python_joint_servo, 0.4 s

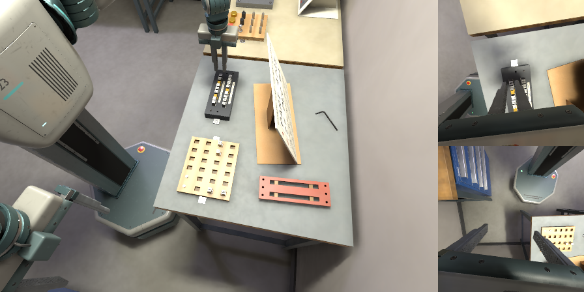R joints 101 57 -77 138 -69 101 -97, 393 -260 1074, 0 0 -100, 0 100 0, 128. L joints 81 84 -91 131 83 -83 -32, 401 436 886, 0 -1 -100, 98 18 0, 22. Torso joints 687. Base. Camera 677 -181 1540, -21 40 -89, 93 37 -5
right.servo_j([1.768, 1.003, -1.336, 2.408, -1.197, 1.755, -1.690])
right.gripper.move(0.128)
left.servo_j([1.407, 1.463, -1.581, 2.284, 1.444, -1.443, -0.564])
left.gripper.move(0.022)
torso.move(0.687)
base.move(0.000, 0.000, 0.000)

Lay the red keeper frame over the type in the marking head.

right.servo_j([1.767, 1.003, -1.336, 2.407, -1.198, 1.755, -1.690])
left.servo_j([1.413, 1.439, -1.574, 2.293, 1.450, -1.456, -0.507])
left.gripper.move(0.062)
